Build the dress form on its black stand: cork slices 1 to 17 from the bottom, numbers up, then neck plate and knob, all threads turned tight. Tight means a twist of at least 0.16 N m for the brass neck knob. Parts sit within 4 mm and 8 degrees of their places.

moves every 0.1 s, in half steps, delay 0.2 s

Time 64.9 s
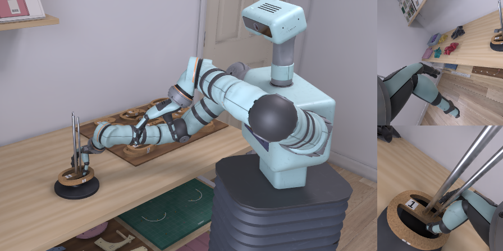C525 R416711594482597484431499572051t513508604i518572605m504570605e507677619 L490626500500600500597500526080t513510603i518411604m503410605e550581441

Rt500499500i500502500m500502500
Rt500499500i500503500m500503500
Rt500494500i500505500m500506500
Rt500494500
Rt500496500i500501500
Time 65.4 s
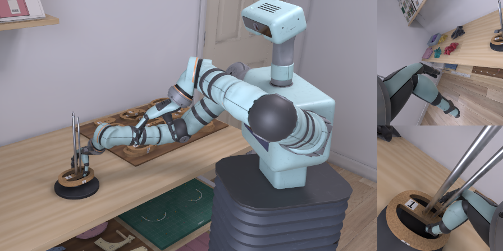C525 R416712594482597484431499572056t513505604i518575605m504572605e507677619 L490626500500600500597500526080t513510603i518411604m503410605e550581441

R503484501t499500500
R504466503t500501500
R515464515
R534472532t500501500
R554480552
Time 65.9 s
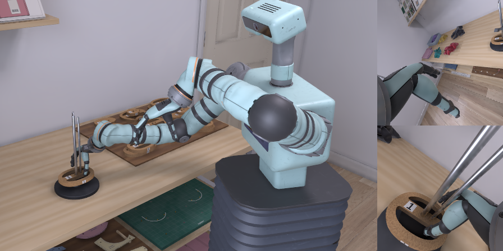C525 R416708594482597484431499572065t513500604i518577605m504577605e507677619 L490626500500600500597500526080t513510603i518411604m503410605e550581441

R569486567e558530555
R577490576e565526563
R576492579t500502500e569522562
R573492583t500503500i500499500e569514562
R570492585t500508501i500496501m500498500
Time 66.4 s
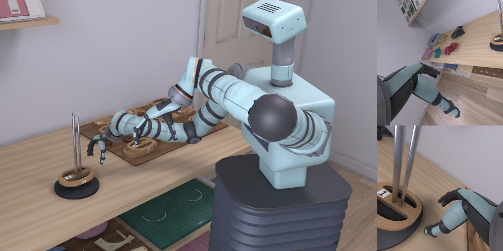C525 R431704609481597483431499572064t513501604i518577605m504577605e521684631 L490626500500600500597500526080t513510603i518411604m503410605e550581441

R566494587500498500500t500502500i500498500
R564496590500496500500t500505500i500498500
R562496591t500508500i500495500m500497500
R562494591499498498500t500498500i500500499m500499500e572474563
R561494590i500501500e575468561
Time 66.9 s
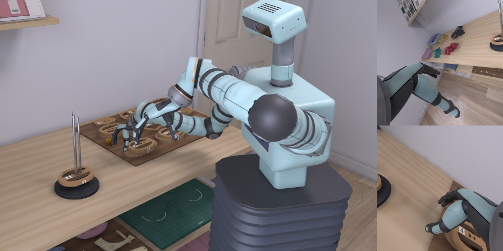C525 R450703632481597483430499571056t513506605i518575606m504575605e541685649 L490626500500600500597500526080t513510603i518411604m503410605e550581441

R561494590500498500500
R561496590i500501500
R561494590500498500500
R561494590500496500500
R561496590
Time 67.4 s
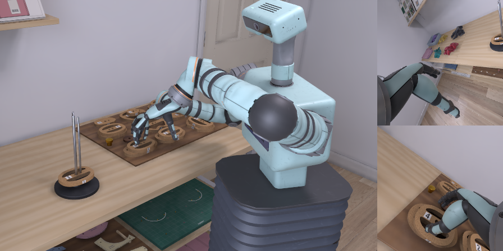C525 R466702657482597482428499570057t513505605i518574606m504574605e563677664 L490626500500600500597500526080t513510603i518411604m503410605e550581441

R561496590
R561494590500498500500
R560496588
R557498583500498500500
R551502570
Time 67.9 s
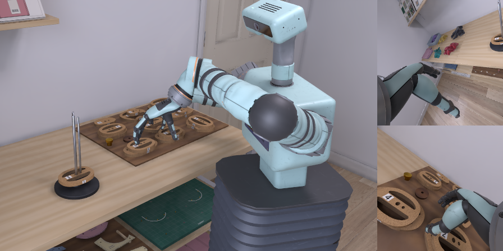C525 R483701683482597481426500568057t513505605i518574605m504574605e582665671 L490626500500600500597500526080t513510603i518411604m503410605e549581441

R538506552
R529512539
R525516532
R517512523
R509502509
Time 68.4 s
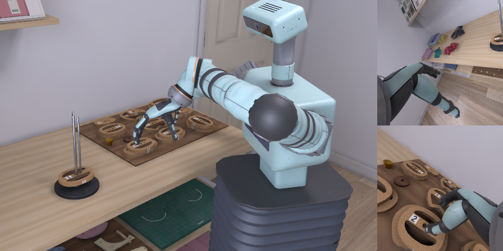C525 R494703700482596480426500567057t513505605i518574605m504574605e591658672 L490626501500600500597500526080t513510603i518411604m503410605e549581441

hold
hold
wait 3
R501496497
hold
hold
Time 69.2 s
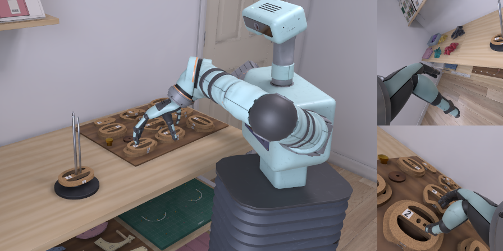C525 R497705703483597481426500567057t513505605i518574605m504574605e591658672 L490626500500600500597500526080t513510603i518411604m503410605e549581441

hold
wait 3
R504516495500498500500
R506536494
R505534497
R505524497
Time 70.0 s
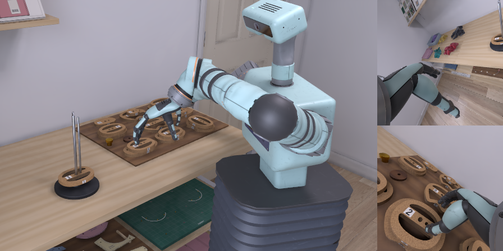C525 R497708702483597480425500566057t513505605i518574605m504574605e591659671 L490626500500600500597500526080t513510603i518411604m503410605e549581441

R503520498t500505500i500497500m500498500
R502516499t500501500i500498500
Rt500505500i500497500
Rt500499500i499500500
Rt500502500i500497500m500497500
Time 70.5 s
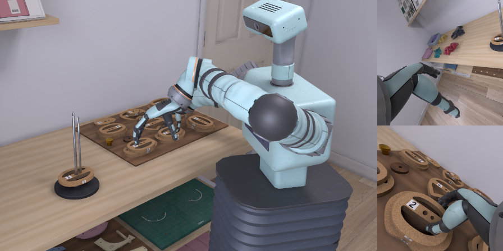C525 R497715702483596480425500566053t513507605i518572605m504573605e590663669 L490626500500600500597500526080t513510603i518411604m503410605e549581441

Rt500504500i500495500m500495500
Rm500495500
Rt500499500i500501500m500495500
Ri500501500m500498500
Rt500508500i500495500
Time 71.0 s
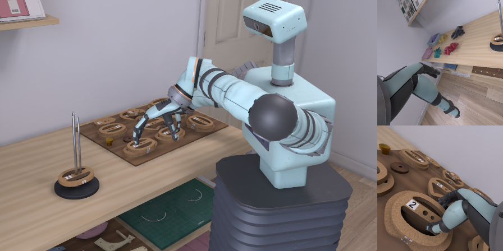C525 R497715702483597480425500566049t513507605i518570605m504568606e590663669 L490626500500600500597500526080t513510603i518411604m503410605e549581441

Rt501518498i500489499m500496499
Rt501523496i500486498m500494498
Rm500493498
Rt501522496i499485498m500492498
hold
hold
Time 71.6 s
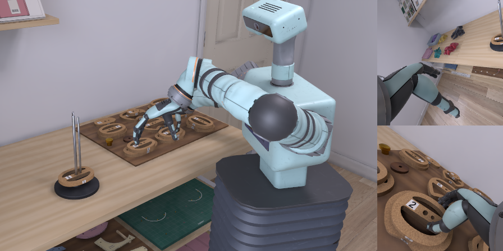C525 R497715702483597480425500566046t513510604i518569605m504568605e590663669 L490626500500600500597500526080t513510603i518411604m503410605e549581441

R502470499e504494503
R500444496
R488434479
R474432462
R463432445500502500500
R453436432
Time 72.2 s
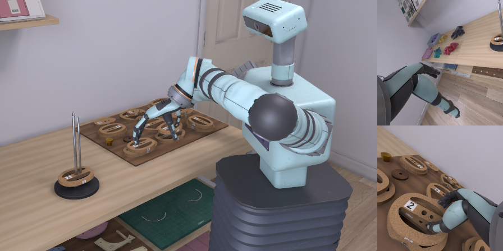C525 R496707700483597480425500566045t512510604i517569605m504567605e591660671 L490626501500600500597500526080t513510603i518411604m503410605e549581441

R448438428
R448436428
R450436427498502501500
R450436427
R449434430
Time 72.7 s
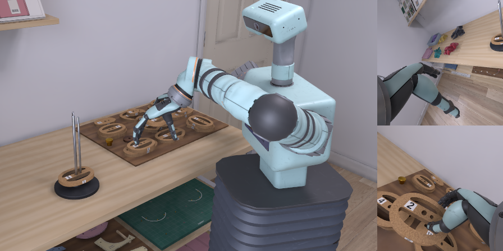C525 R483690683483597481426500567045t512510604i517569605m504567605e582656676 L490626500500600500597500526080t513510603i518411604m503410605e549581441

R448436428
R450436427500502500500
R450436427
R450436427
R450436427498500501500
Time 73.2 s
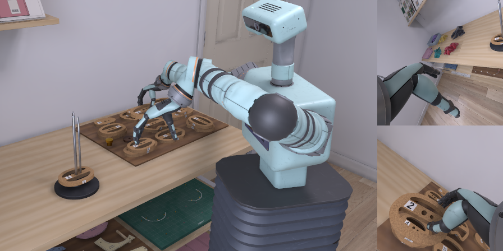C525 R468673663482597481427500569045t512510604i517569605m504567605e561647684 L490626501500600500597500526080t513510603i518411604m503410605e549581441

R450436427498502501500e405420493
R450436427e409414484
R450434427e413414475 Le500500500
R449434430498502501500e414442465 Le498500501
R449438430e409492457
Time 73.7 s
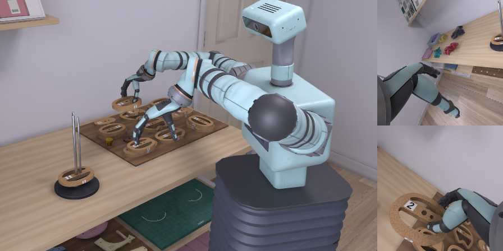C525 R454657644482597482428500570045t512510604i517569605m504567605e535625683 L490626500500600500597500526080t513510603i518411604m503410605e549581441

R448442426
R444448419498500501500
R442454416
R442462413
R441470411
